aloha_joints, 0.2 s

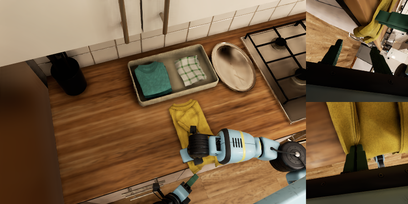R joints 124 -1 -89 71 93 -95 72, 526 53 927, 0 -5 -100, -1 -100 5, 3. L joints 125 62 -114 136 -138 18 -50, 437 91 917, 39 -78 -49, 22 -43 87, 61. Torso joints 369. Base. Camera 374 281 1944, 40 -13 -91, -29 -96 1
[2.190, 1.075, -1.993, 2.371, -2.410, 0.306, -0.865, 0.55, 2.161, -0.012, -1.560, 1.239, 1.621, -1.655, 1.262, 0.02, 0.369, 0.000, 0.000, 0.000]

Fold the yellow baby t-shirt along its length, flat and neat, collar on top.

[2.190, 1.075, -1.993, 2.371, -2.409, 0.306, -0.865, 0.55, 2.164, -0.006, -1.554, 1.249, 1.622, -1.654, 1.266, 0.02, 0.369, 0.000, 0.000, 0.000]
